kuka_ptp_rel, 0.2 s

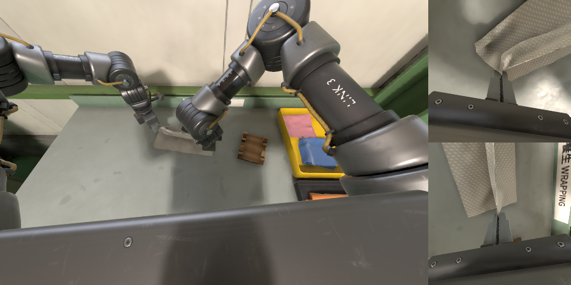R joints 104 -12 -122 114 -73 -21 -46, 465 -24 82, 47 -8 -88, 87 -12 47, 2. L joints 102 26 -122 96 -63 8 -78, 545 229 75, 0 0 -100, -84 -54 0, 2. Torso joints 721. Base. Head -5 58. Camera 118 -5 602, 53 -5 -85, -9 -100 0

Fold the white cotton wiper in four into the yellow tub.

R: PTP_REL {A1 -1.52, A2 -1.27, A3 -0.91, A4 0.04, A5 -0.41, A6 -1.30, A7 1.74}
R: GRIP(0.4)
L: PTP_REL {A1 -0.96, A2 0.73, A3 -0.13, A4 1.77, A5 0.57, A6 -1.81, A7 0.88}
L: GRIP(0.4)
